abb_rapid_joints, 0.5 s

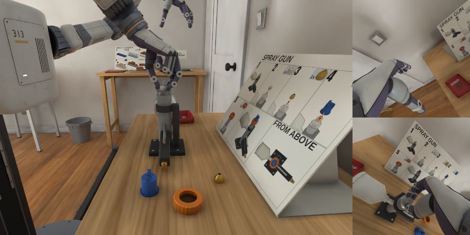R joints 115 32 -102 122 72 -80 93, 487 -57 190, 0 0 -100, 100 0 0, 14, tips 15 33 124, 23 62 125, 6 63 125, -10 43 56, -22 42 51. L joints 115 60 -75 98 85 -96 37, 537 321 378, 0 0 -100, -100 0 0, 96, tips 15 12 123, 21 -106 124, 4 -106 125, -13 -107 122, -28 -104 102. Torso joints 586. Camera 505 -605 276, 3 95 -31, 100 -3 -1
T_ROB_R: MoveAbsJ [115.4,31.5,-102.1,121.6,71.8,-80.3,92.8], vmax, fine, tool0;
T_ROB_R: g_MoveTo 13.8;
T_ROB_R: Set_thumb [15.2,33.5,123.6];
T_ROB_R: Set_index [23.3,62.0,125.3];
T_ROB_R: Set_middle [5.8,62.5,124.8];
T_ROB_R: Set_ring [-10.1,42.9,56.0];
T_ROB_R: Set_little [-22.0,42.0,50.7];
T_ROB_L: MoveAbsJ [115.0,60.2,-74.8,97.9,84.8,-95.5,36.8], vmax, fine, tool0;
T_ROB_L: g_MoveTo 96.0;
T_ROB_L: Set_thumb [15.1,12.0,123.1];
T_ROB_L: Set_index [21.1,-105.6,124.2];
T_ROB_L: Set_middle [4.0,-106.2,125.3];
T_ROB_L: Set_ring [-12.5,-106.9,121.5];
T_ROB_L: Set_little [-28.1,-104.4,102.2];
Set_torso [585.8];

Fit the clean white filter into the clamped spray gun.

T_ROB_R: MoveAbsJ [115.4,31.4,-102.1,121.6,71.8,-80.3,92.8], vmax, fine, tool0;
T_ROB_R: g_MoveTo 31.4;
T_ROB_R: Set_thumb [15.1,23.8,123.9];
T_ROB_R: Set_index [23.5,71.8,125.2];
T_ROB_R: Set_middle [5.8,70.6,125.0];
T_ROB_R: Set_ring [-10.1,41.4,59.5];
T_ROB_R: Set_little [-22.0,40.5,54.2];
